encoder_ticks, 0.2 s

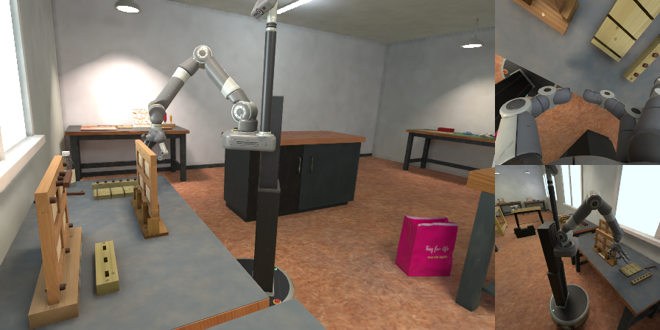R joints 20 37 32 116 -48 40 56, 551 51 210, 5 -3 -100, 88 -48 5, 17, tips 0 -21 158, 30 125 157, 0 19 160, -30 125 157. Torso joints 940. Base. Camera -64 1630 567, 6 -97 -22, -100 -7 5
2271,2471,2408,3364,1505,2508,2685,17,0,-21,158,30,125,157,0,19,160,-30,125,157,940,0,0,2048

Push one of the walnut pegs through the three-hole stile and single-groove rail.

2274,2536,2381,3287,1482,2516,2718,17,0,-21,158,30,124,156,0,19,161,-30,124,157,940,0,0,2048
